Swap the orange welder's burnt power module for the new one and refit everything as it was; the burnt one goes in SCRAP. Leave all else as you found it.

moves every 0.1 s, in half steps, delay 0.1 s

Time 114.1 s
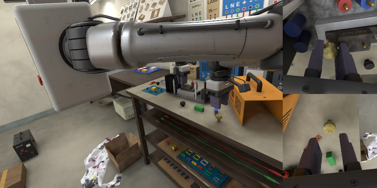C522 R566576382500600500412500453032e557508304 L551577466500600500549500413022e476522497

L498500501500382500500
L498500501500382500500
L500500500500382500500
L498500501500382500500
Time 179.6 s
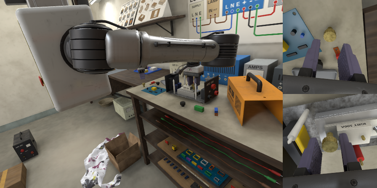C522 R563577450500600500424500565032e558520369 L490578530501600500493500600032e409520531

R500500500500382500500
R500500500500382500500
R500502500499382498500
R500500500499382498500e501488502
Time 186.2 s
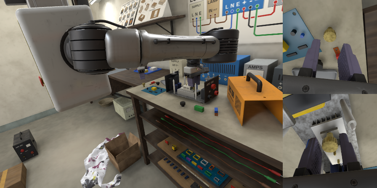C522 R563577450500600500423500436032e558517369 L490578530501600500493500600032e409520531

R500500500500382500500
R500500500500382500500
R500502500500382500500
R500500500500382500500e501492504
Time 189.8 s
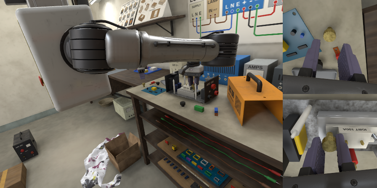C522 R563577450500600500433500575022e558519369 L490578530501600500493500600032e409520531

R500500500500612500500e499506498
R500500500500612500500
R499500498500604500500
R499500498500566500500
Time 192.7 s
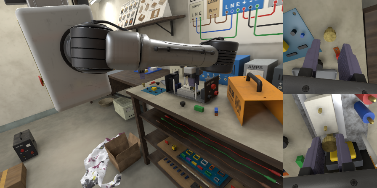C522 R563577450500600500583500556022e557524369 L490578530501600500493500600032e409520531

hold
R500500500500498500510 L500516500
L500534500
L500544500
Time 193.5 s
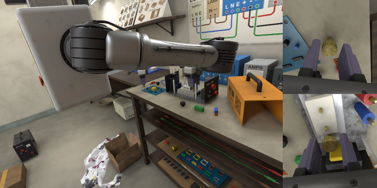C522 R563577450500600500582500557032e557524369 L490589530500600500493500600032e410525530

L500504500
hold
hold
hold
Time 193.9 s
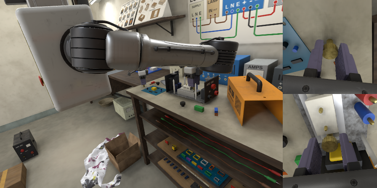C522 R563577450500600500582500557032e557524369 L490590530501600500493500600023e411525530

hold
hold
R500484500 L500486500
R500468497500498500484 L503470498500498500500
R502450489500486500500 L517448485500486500500
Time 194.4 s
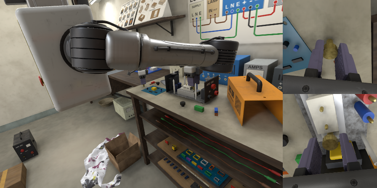C522 R563574449500600500582500557032e557522368 L490587530500600500492500600022e410524530

R505446474500468500500 L531434468500472500500
R513448453500442500500 L553436444500452500500
R516460434500418500500 L572444425500436500500e571492492
R516470427500406500500 L579448415498428501500e585492487
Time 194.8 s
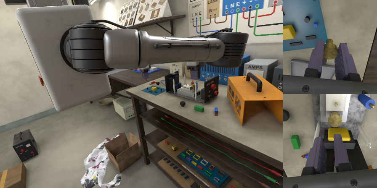C522 R565563441500600500553500585016e561517359 L500574519500600500460500592022e420522530

R516480424500404500500 L580446416500424500500e589494482
R514488425498404501500 L578448418500424500500e591496475
R516492427498404501500 L580448416499424498500e592494470
R515498429500406500500 L580448416499424498500e593490464
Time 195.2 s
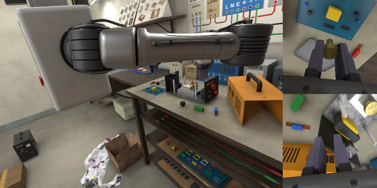C522 R568560425500600500486500599016e563513343 L517563502500600500418500558022e439521525

R513510431500406500500 L579450415500424500500e597490456
R513530433498414501500 L579454415500424500500e597488449
R512554439498424501500 L580466414500422500500e593492441
R513578446500432500500 L580496416500424500500e587506433
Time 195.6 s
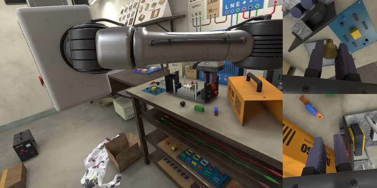C522 R571564412500600500436500577016e562513332 L532554486500600500401500513022e454519517

R511594450500438500500 L577530419499426498500e580518429
R506582461500450500500 L569562425499430498500
R503558473500466500500 L558574437499440498500
R503526488500482500500 L537570463500464500500
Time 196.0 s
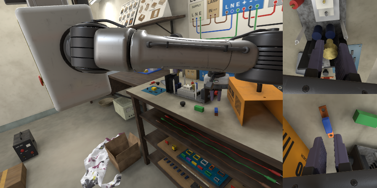C522 R573582402500600500409500542016e560520323 L549564468500600499410500457022e474524499

R502508496500494500500 L517556485
L503534500
L500516503
hold
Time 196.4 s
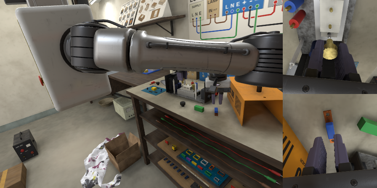C522 R573584402500600500408500540016e560520323 L551572466500600500412500452022e475528496

hold
hold
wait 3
L500502500
L500506500
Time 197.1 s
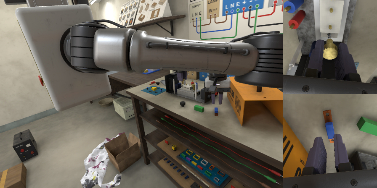C522 R573583402500600500408500540016e560520323 L551572466500600500412500452022e475528496

L501508502
L500510500
L500510500
L500510500
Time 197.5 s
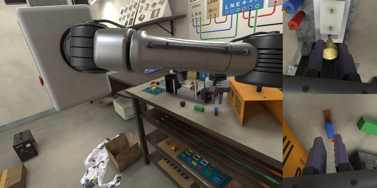C522 R573583402500600500408500540016e560520323 L551574466500600500412500452022e475529495

L500508500
L500510500
L500510500
L500510500
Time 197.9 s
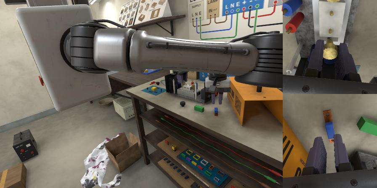C522 R573583402500600500408500540016e560520323 L551576466500600500412500452022e475530495

L500506500
L500504500
L500500500
hold
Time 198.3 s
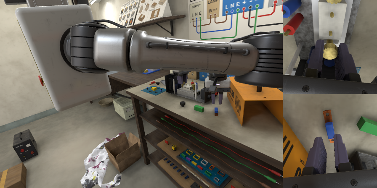C522 R573583402500600500408500540016e560520323 L551577466500600500412500452022e475531495

hold
L500500500502546499500e502486506
L500498500502594499500
L500498500500616500500
L500498500500618500500
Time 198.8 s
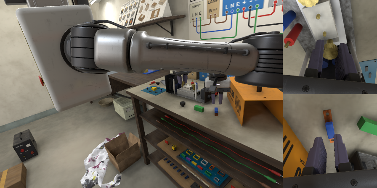C522 R573583402500600500408500540016e560521323 L551577466500600500400500493022e475529496

L500498500500618500500
L500498500500618500500e504480505
L500498500500618500500
L500498500500618500500
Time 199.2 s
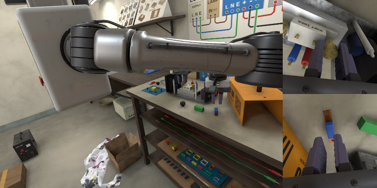C522 R573583402500600500408500540016e560521323 L551577466500600500438500578022e476525496

L500498500502618499500
L500498500502618499500e501484504
L500498500500618500500
L500498500501618502500
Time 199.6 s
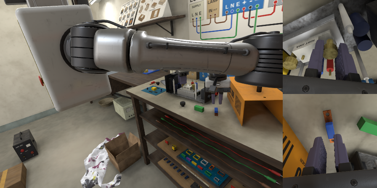C522 R573583402500600500408500540016e560520323 L551577466501600500509500600022e476523497

L500498500501618502500
L500498500500618500500e504484502
L500498500502618499500
L500498500502618499500
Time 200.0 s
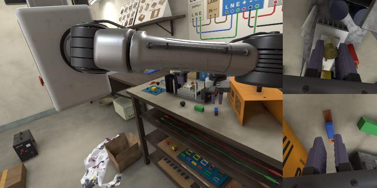C522 R573584402500600500408500540016e560521323 L551577466500600500587500549022e477520497

L500498500502618499500
L500498500502618499500
L500498500502618499500e500488503
L500498500500618500500
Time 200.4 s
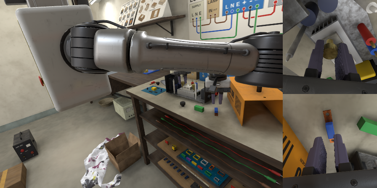C522 R573583402500600500408500540016e560521323 L551577466500600500594500466022e477519497

L500498500500620500500
L500498500500618500500e501490502
L500498500500618500500
L500498500500610500510
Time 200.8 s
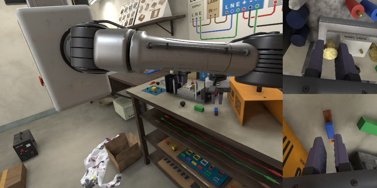C522 R573584402500600500408500540016e560521323 L551577466500600500535500406022e477517497

L500498500500570500500
L500498500500528500500
hold
hold
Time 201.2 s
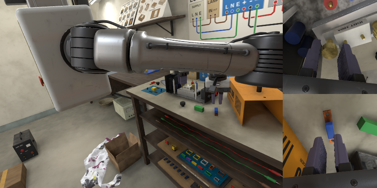C522 R573583402500600500408500540016e560521323 L551577466500600500504500400032e477517498

hold
L500502500500492500500
L500500500500452500500e500496500
L500500500500406500500
L500498500500384500500
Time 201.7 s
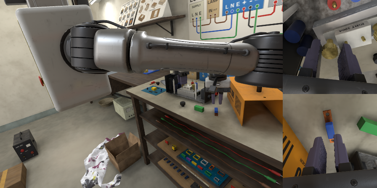C522 R573583402500600500408500540016e560520323 L551577466500600500527500404032e477517497

L500500500500380500500
L500500500500382500500e500502500
L500502500500382500500
L500500500500380500500
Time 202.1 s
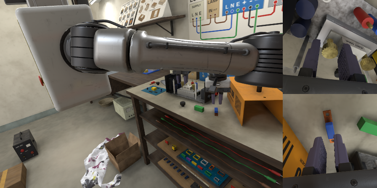C522 R573584402500600500408500540016e560521323 L551577466500600500591500458032e477519497

L500500500500380500500
L500500500499382498500e498504501
L500500500500380500500
L500500500500380500500
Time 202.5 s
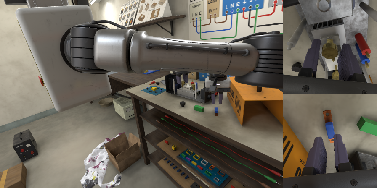C522 R573583402500600500408500540016e560521323 L551577466501600500590499543032e477520497

L500500500500380500500
L500500500500382500500e497506500
L500500500500380500500
L500500500499380498500
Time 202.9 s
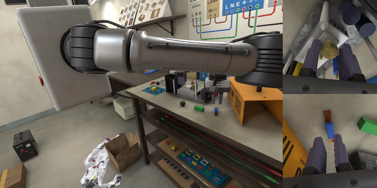C522 R573583402500600500408500540016e560521323 L551577466500600500536500593032e476522497

L500500500499382498500
L498500501500382500500e499510498
L500500500498380501500
L500500500500380500500
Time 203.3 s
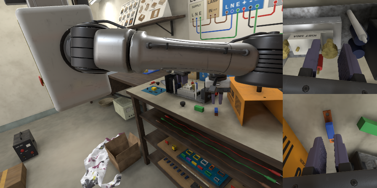C522 R573584402500600500408500540016e560521323 L551577466500600500443500582032e476525497

L500500500500380500500e498512497
L499502498499382498500
L500500500500380500500
L500500500500382500500e499512496
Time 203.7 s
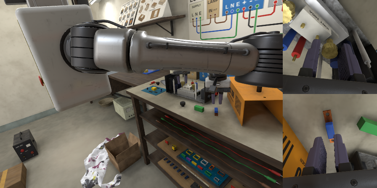C522 R573583402500600500408500540016e560520323 L551577466501600500400501508032e475529496

L500500500500390500468
L500500500500428500500
hold
hold
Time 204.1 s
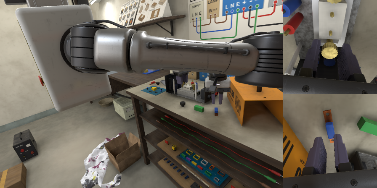C522 R573583402500600500408500540016e560521323 L551577466500600500414500448028e475530495

L500500500
hold
L500500500500508500500
L500500500500548500500
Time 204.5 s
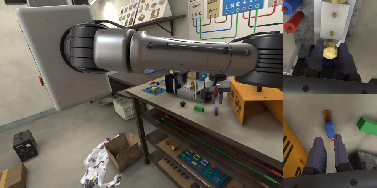C522 R573583402500600500408500540016e560521323 L551577466500600500414500449022e475530495

L500500500500590500500
L500500500500614500500e502482506
L500500500500618500500
L500500500500618500500
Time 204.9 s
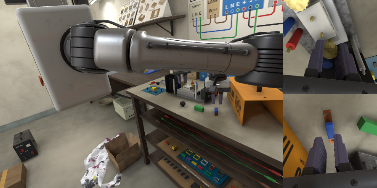C522 R573583402500600500408500540016e560520323 L551577466500600500402500521022e475527496

L500500500500616500500e501486504
L500500500500618500500
L500500500500618500500
L500500500500618500500e502484503
